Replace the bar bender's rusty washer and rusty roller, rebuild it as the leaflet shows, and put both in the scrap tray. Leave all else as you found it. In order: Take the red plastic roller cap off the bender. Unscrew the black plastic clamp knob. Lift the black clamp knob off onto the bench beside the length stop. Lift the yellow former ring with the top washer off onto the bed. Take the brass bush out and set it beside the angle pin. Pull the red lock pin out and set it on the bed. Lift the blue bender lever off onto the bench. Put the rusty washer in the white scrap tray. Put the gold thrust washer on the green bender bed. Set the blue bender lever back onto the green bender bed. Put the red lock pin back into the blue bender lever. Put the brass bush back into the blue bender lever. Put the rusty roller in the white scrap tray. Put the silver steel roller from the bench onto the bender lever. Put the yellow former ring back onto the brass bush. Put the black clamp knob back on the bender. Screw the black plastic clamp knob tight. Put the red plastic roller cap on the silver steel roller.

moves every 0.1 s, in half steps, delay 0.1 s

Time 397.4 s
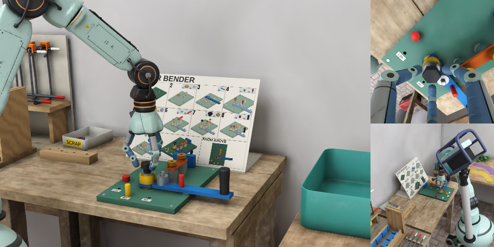C516 R471626604500600500600500502045t500469647i527515647m473515646e405511578

R500500500498398500500
R500500500500398502500
R500500500500398502500
R500500500500398500500
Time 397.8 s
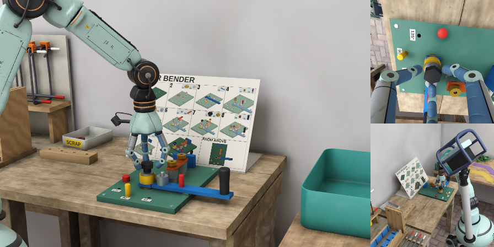C516 R471626604500600500569500572045t500469647i527515647m473515646e405511578

R500500500500398500500
R500500500498398500500
R500500500498396500500
R500500500500396502500
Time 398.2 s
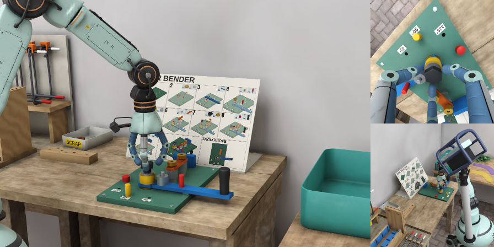C516 R471626604500600500499500600045t500469647i527515647m473515646e405511578

R500500500500398502500
R500500500500398500500
R500500500500398500500
R500500500500398500500
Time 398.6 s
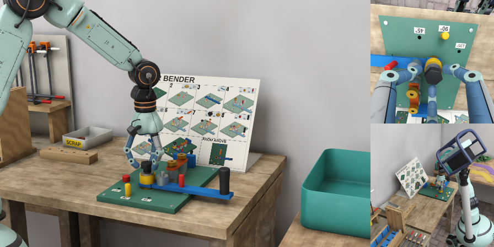C516 R471626604500600500429500570045t500469647i527515647m473515646e405511578

R500500500500402500500
R500500500500414500500
R500500500500438500500
R500500500500472500500
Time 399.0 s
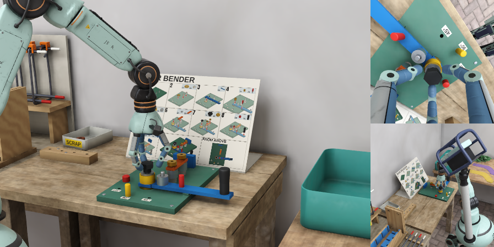C516 R471626604500600500400500506045t500469647i527515647m473515646e405511578

hold
hold
Rt500505500i496498500m504498500
hold
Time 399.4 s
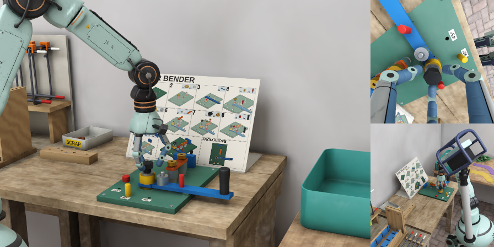C516 R471626604500600500400500494045t500469647i527515647m473515646e405511578

Rt500505500i496498500
Rt500505500i496498500m504498500
Rt500505500i496498500m504498500
Rt500505500i496497500m504498500
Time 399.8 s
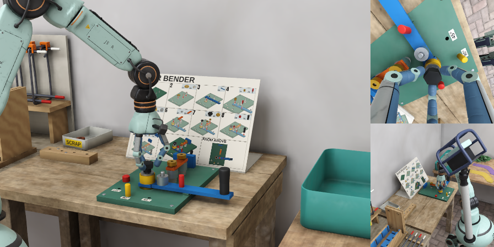C516 R471626604500600500400500494034t500476647i522513647m478513646e405511578

Rt500505500i496497500m499500500
Rt500505500i496497500m499500500
Rt500511495i485492493m516491493
Rt500520488i474485483m529484483
R498500500500504500500t500523486i471483479m531482480
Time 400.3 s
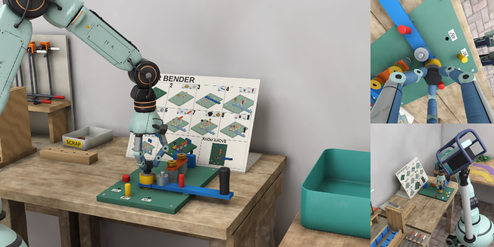C516 R471626604500600500400500494027t500481647i518511647m479512646e405511578

R500500500500532500500i472484480m529483481
R500500500500562500500t500522488i473485481
R500498500500584500500t500521488i472485481m528483482
R500498500500596500500
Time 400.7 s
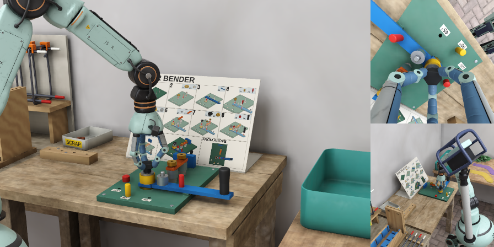C516 R471626604500600500403500525025t500481646i518510646m481512646e405511578

R500500500500602498500t500523487i470484479m529482480
R500500500500602498500t500526484i467483475m532480476
R502498502500602500500t500528482i463481471m535478472
R502498502500602500500t500529481i462481469m536477471
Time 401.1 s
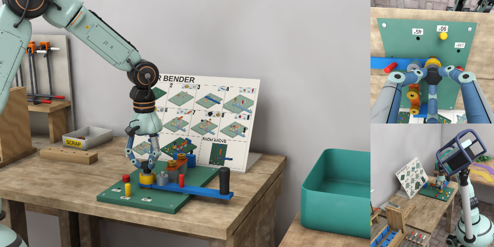C516 R471626604500600500447500585025t500481646i519510646m481512646e405511578

R502498502500600498500
R504498500500602498500
R504498500500602498500
R504498500500602498500
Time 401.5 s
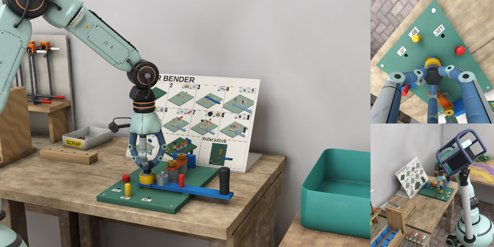C516 R470626604500600500520500598025t500482645i519509646m482512645e405511578

R504498500500602498500
R506498500502602498500
R506498500502600498500
R506498498500602500500t500530481i460483469m534476472
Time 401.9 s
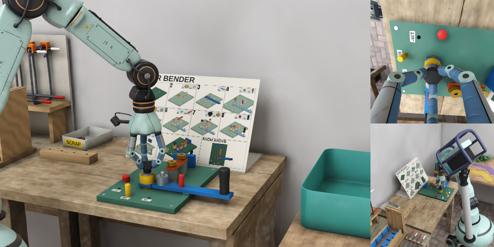C516 R470626604500600500583500556025t500481646i519508646m483512645e405511578

R506498498500602500500
R506498498500600498500
R504498498500600498500
R504498496500602498500
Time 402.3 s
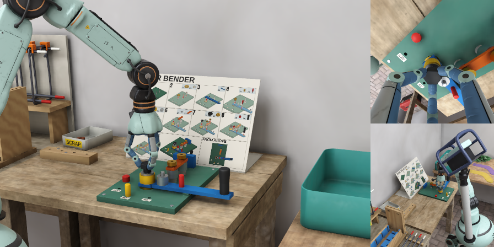C516 R470626604500600500599500484025t500481646i519508646m482511645e405511578

R504498496500602498500
R504498496500602498500i460485469m534477472
R504498496500602500500
R504498496500602500500
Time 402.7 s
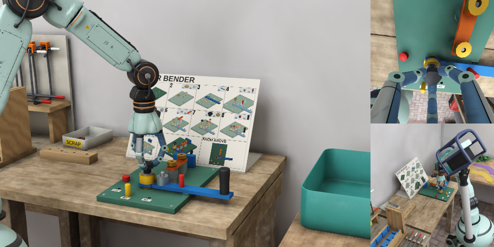C516 R471626605500600500560500420025t500481646i518509646m481511646e405511578

R502498494498602498500
R502498494498602498500
R502498496500600500500
R502498496500600500500
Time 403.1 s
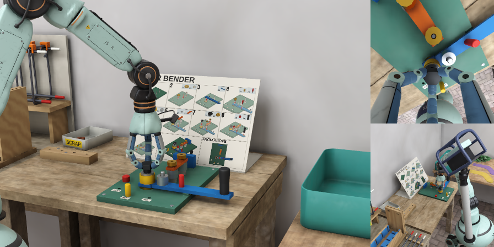C516 R471626604500600500487500401025t500481646i518509646m481511646e405511578

R502498496500592498500
R502498496500576498500i460486469m533475472
R502498494500546500500i458487469m531473472
Ri457489468m529471472
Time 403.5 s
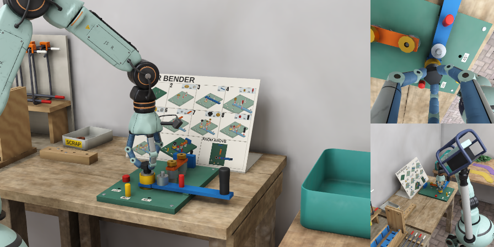C516 R471626605500600500433500426025t500481645i521505646m485515645e405511578

hold
Rt501530481i456491468m528469472
Rt501524487i463490476m526476479
Rt500508496i487496495m509491495
Rt500499500i501500500m499501500
Rt500497500i502502500m497501500
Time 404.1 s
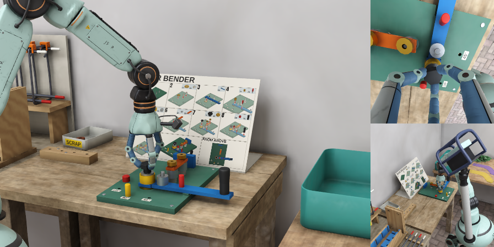C516 R471626605500600501431500427025t500480646i521505646m485515645e405511578

Rt500496500i504503500m496502500
Rt500493500i505507500m493501500
Rt500493500i503507501m492500500
Rm494499500
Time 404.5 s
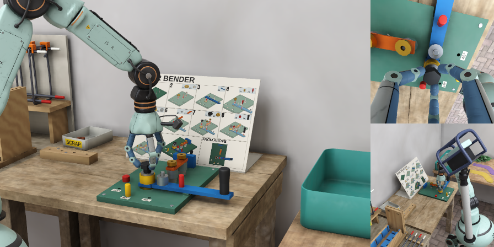C516 R471626604500600500430500428035t500475646i525508646m480517646e405511578

Rt500498500i500504500m497498500
R500492500i500502500
R498484502t500501500
R494472504500494500500i500501500
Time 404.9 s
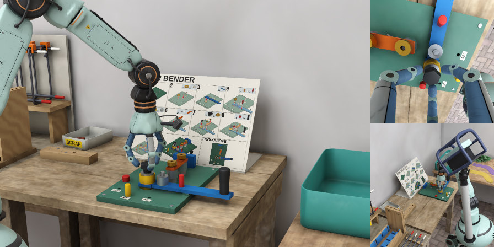C516 R471625604500600500430500428043t500470646i526514646m474515646e405511578

R486464508500484500500
R472472518500456500500
R460490526498426500500
R456504528498414500500
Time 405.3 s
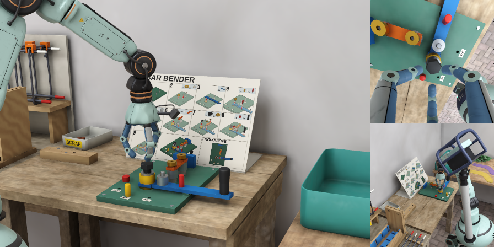C516 R468619606500600500443500418043t500471646i526515646m474515646e400509577

R454510530500408502500
R456516528500410502500
R460522526500418500500
R472536518500444502500
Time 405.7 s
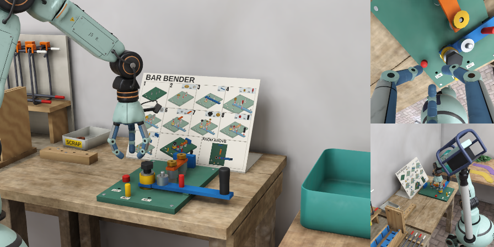C516 R458621612500600499507499400043t500471646i526515646m474515646e396508577

R484548512502470502500
R494550504502488500500
R498540502
R498522500
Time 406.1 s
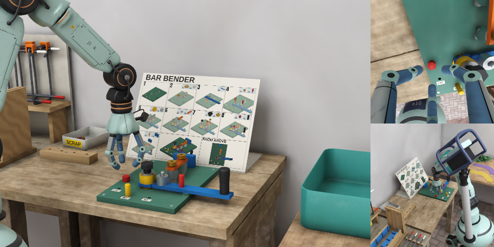C516 R454630615500600500535500406043t500471646i526515646m474515646e398509580

R500506500
hold
hold
R504516504
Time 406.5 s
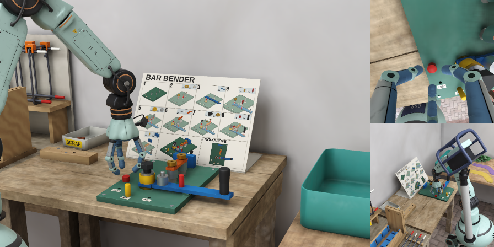C516 R454633615500600500535500406043t500471646i526515646m474515646e399510581

R504530506
R504530506
R502522502
R500512500500500500500
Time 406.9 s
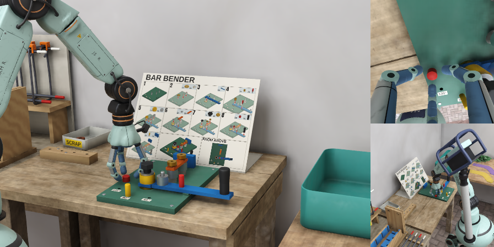C516 R454638616500600500535500406043t500471646i526515646m474515646e402512583

hold
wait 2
Rt500504500i496498500m503498500
hold
Ri496498500
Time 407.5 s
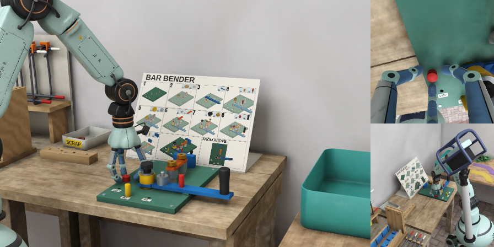C516 R454639616500600500535500406040t500472646i524514646m475514646e403513584

Rt500504500i496498500m503498500
Rt500504500i496498500m503498500
Ri496498500
Rt500504500i496497500m503498500
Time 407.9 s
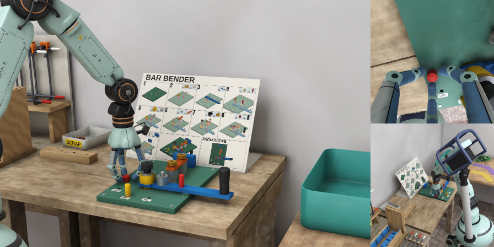C516 R454639616500600500535500406030t500477646i520512646m479512646e403513584

Rt500504500i496497500m503498500
Ri496497500
Rt500504500i496498500m503498500
Rt500504501i496498500m503499501
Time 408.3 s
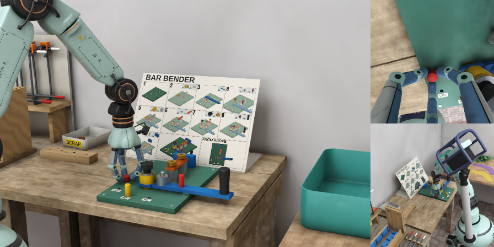C516 R454639616500600500535500406022t500481646i515509647m482510646e403513584

Ri496498500m503499501
Rt500501499i497498498m502499499
Rt500507496i490494494m510494495
Rt500512493i483490489m516490490
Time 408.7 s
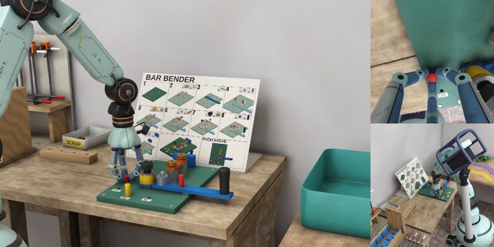C516 R454639616500600500535500406019t500483647i514508647m483510647e403513584

Rt500514492i482490488m518490489
R500494500i483490490
R500482500t500513493
R500462500t500513494
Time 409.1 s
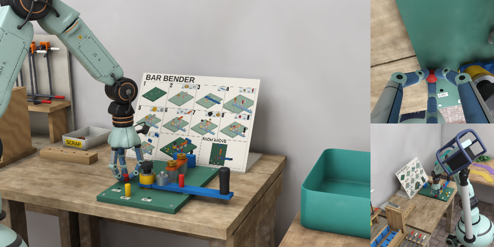C516 R454638616500600500535500406016t500485645i512507645m484509646e403513584

R500442498
R508434494500502500500
R522440484500506500500
R544450474500510502500
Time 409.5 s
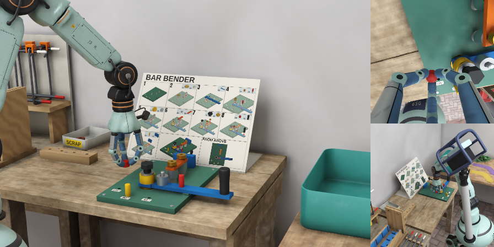C516 R456626615501600500534500406016t500484646i512507646m484509646e398509580

R564460462498514502500
R576468454498516500500
R580476450500518500500
R576492452500516500500
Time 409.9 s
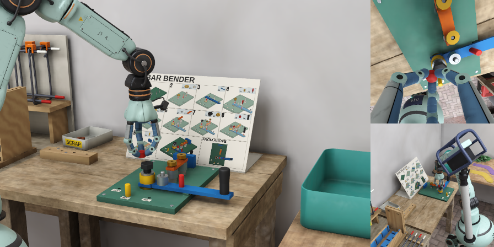C516 R468618608500600500525500403016t500484646i512507646m484509646e400509577

R562516462498510498500
R542532476498506498500
R518538490
R504530498
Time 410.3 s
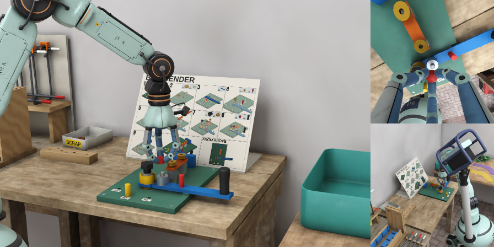C516 R482622599500600500516500401016t500484646i512507646m484509646e409513577

R498514500
hold
hold
hold
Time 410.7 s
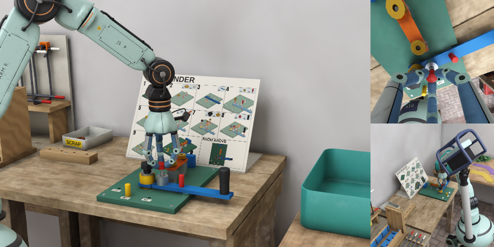C516 R481624599500600500516500401016t500484646i512507646m484509646e411514578

R504502502
R506506504
R504508502
R500510500
R500514500
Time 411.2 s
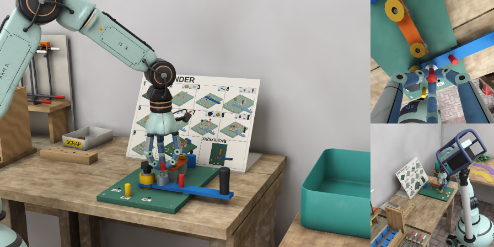C516 R482625600500600500516500401016t500484646i512507646m484509646e412514578

R500516502
R500514500
R500512500
Ri484491491m517489490
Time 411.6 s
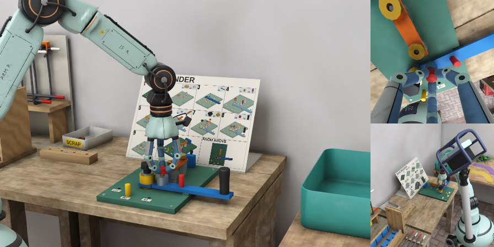C516 R482629600500600500516500401016t500484646i512507646m484509646e413515579

hold
hold
R500504500t500522486i474485480m528484479
R500508500t500533476i463478463m539478463
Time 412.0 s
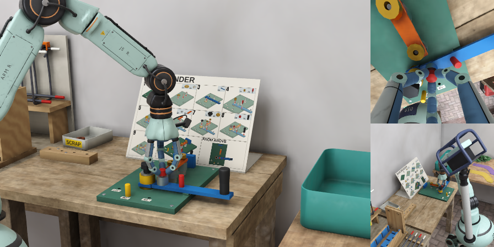C516 R482629600500600500516500401016t500484646i512507646m484508646e414516579

R500514500t500534475i462477461m540477461
R500520500
R500524500i462478463
R500528500
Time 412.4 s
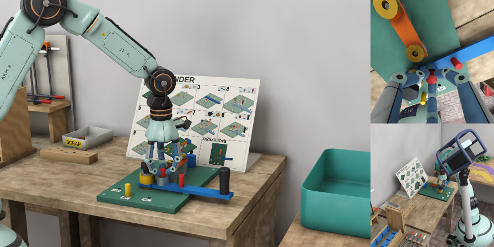C516 R482631600500600500516500401013t500486644i511506644m484509645e415516579

R500528500i462479461m539477463
R500526500
R500520500
R498512500
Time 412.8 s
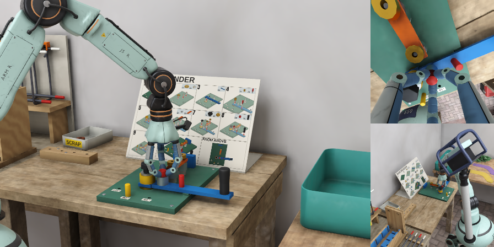C516 R482631600501600500516500401013t500487644i510506644m485510644e415516579

R498506498
R500502498
hold
hold
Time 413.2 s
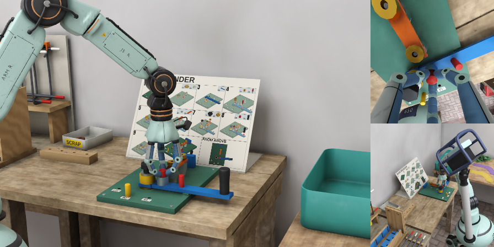C516 R482631600500600500516500401013t500486644i510506644m484510644e415516579

R498500500t500528482i466481470m536479471
R498498500t500523486i471484477m530482478
R500496500t500517491i477487484m524486485
R500496500t500512494i483490490m517490491
R500494500t500508497i489494494m511494495
